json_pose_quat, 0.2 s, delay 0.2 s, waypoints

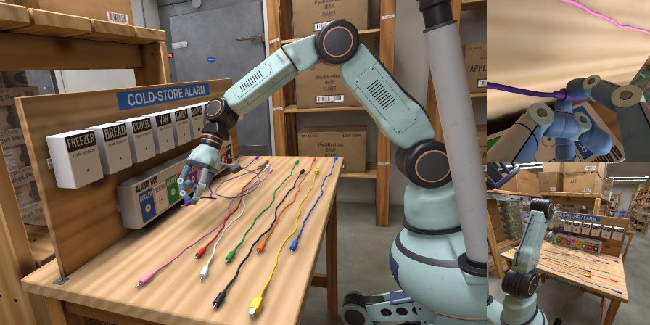R 540 230 71, 19 55 -82, 27 77 58, 17, tips 0 28 102, 11 0 142, -11 0 142. Base. Camera 103 909 371, 37 -89 -26, -93 -36 -8
{"arm": {"position": [0.540, 0.230, 0.071], "rotation": [0.049, 0.159, 0.939, 0.300], "gripper": 0.017, "thumb": [0.000, 0.028, 0.102], "index": [0.011, 0.000, 0.142], "middle": [-0.011, 0.000, 0.142]}, "base": [0.000, 0.000, 0.000]}

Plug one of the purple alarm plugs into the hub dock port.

{"arm": {"position": [0.541, 0.169, 0.096], "rotation": [0.091, 0.291, 0.908, 0.287], "gripper": 0.022, "thumb": [0.000, 0.029, 0.101], "index": [-0.014, -0.003, 0.125], "middle": [0.014, -0.004, 0.125]}}
